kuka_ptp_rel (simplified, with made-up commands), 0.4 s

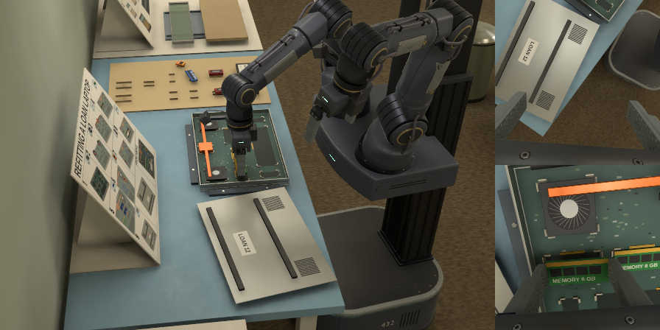R joints -62 67 -46 71 28 68 30, 474 116 826, -1 0 -100, -16 -99 0, 65. L joints -2 1 -26 69 -1 102 -94, 359 412 1113, 11 -26 -96, -92 -39 0, 110. Torso joints 401. Base. Camera 866 1501 1907, -23 -76 -60, -96 28 1

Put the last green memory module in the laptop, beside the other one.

R: PTP_REL {A1 0.02, A2 0.56, A3 0.46, A4 -0.57, A5 0.05, A6 -0.07, A7 0.12}
R: GRIP(55.8)
